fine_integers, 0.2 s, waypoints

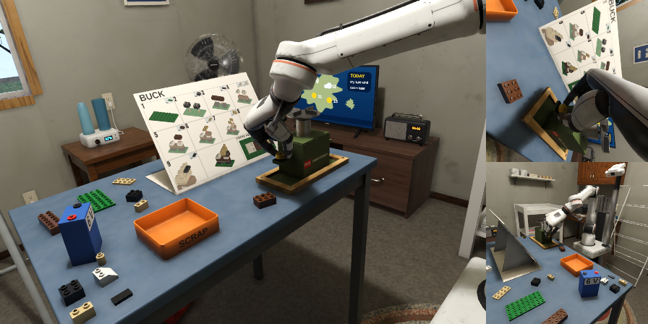R 601 91 96, 5 -51 -86, 99 11 -1, 9, tips 22 44 176, 22 87 178, 9 62 96, -14 57 85, -30 58 77. Base. Camera 57 679 398, 71 -60 -37, -67 -74 -9
60130,9117,9641,17962,20164,-5085,881,2205,4438,17603,2192,8651,17801,935,6247,9624,-1356,5740,8527,-3010,5767,7721,0,0,0

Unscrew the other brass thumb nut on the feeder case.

59953,9135,9710,15387,22012,-4038,0,2217,5546,17314,2495,7133,17295,936,6244,9222,-1455,5835,8125,-3004,5868,7418,0,7,5
